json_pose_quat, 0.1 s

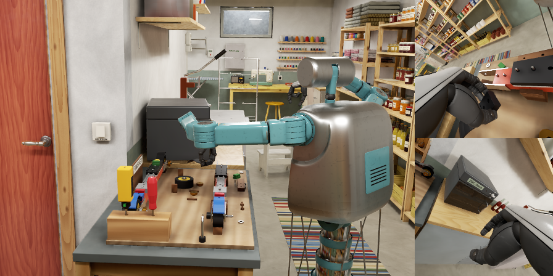R 459 -308 1217, 17 5 -98, 95 26 18, 21, tips 15 22 125, 15 72 126, 6 44 74. L 545 207 979, 4 0 -100, -5 100 -1, 29, tips 16 -24 124, 23 -69 125, 6 -69 125. Base. Camera -854 1476 1495, 72 -66 -21, -67 -74 1
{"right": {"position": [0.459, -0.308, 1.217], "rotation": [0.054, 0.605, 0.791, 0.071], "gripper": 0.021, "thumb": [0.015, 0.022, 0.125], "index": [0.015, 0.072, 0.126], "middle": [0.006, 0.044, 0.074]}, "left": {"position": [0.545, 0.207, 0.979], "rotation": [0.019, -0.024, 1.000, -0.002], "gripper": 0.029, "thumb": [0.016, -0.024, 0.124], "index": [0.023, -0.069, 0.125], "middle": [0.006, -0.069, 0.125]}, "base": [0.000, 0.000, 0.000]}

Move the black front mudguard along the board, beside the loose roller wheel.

{"right": {"gripper": 0.022, "thumb": [0.016, 0.021, 0.125]}, "left": {"position": [0.536, 0.231, 0.966], "rotation": [0.017, 0.037, 0.999, -0.002], "gripper": 0.015, "thumb": [0.020, -0.062, 0.108], "index": [0.021, -0.048, 0.118], "middle": [0.005, -0.050, 0.117]}}
